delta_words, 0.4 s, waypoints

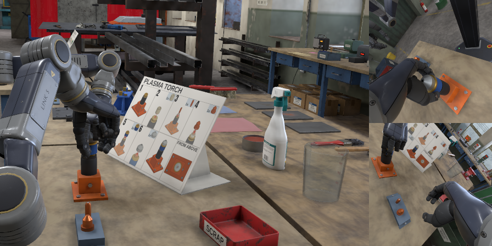R -174 307 961, 3 100 3, 64 -4 77, 31, tips 15 24 124, 24 70 125, 6 70 125, -10 40 66, -21 39 60. L -243 393 1250, 1 100 0, 19 0 98, 37, tips 16 -19 124, 24 -71 125, 6 -71 125, -10 -40 65, -21 -39 59. Base. Camera 527, 1 25 97, 100 -4 0

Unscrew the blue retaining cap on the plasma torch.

R right 1 near 1 open 1t500500500i500500500m500500500r500501500l501500500 L away 1 ccw 18 close 17t503458484i497522493m499521491r500500496l501500496 B500500500
